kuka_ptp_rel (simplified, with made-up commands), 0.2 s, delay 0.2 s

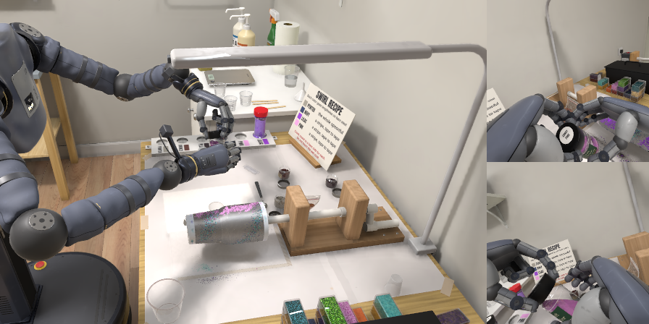R joints 51 55 -68 103 3 -9 126, 613 -120 203, 27 87 -41, 95 -17 27, 61, tips 15 9 125, 21 85 125, 3 85 126, -13 86 121, -27 87 109. L joints 55 13 -47 92 45 -59 41, 607 -92 237, 3 -56 -83, -90 35 -26, 35, tips 15 -21 124, 24 -70 125, 6 -71 125, -10 -43 56, -22 -42 51. Torso joints 662. Base. Camera 479 -1081 811, 17 81 -56, 98 -19 3

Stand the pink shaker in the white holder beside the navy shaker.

R: PTP_REL {A1 0.19, A2 0.70, A3 -0.10, A4 0.32, A5 0.32, A6 0.29, A7 0.02}
R: GRIP(60.9)
L: PTP_REL {A1 -0.92, A2 2.40, A3 1.13, A4 1.04, A5 -5.71, A6 -4.34, A7 6.57}
L: GRIP(19.8)
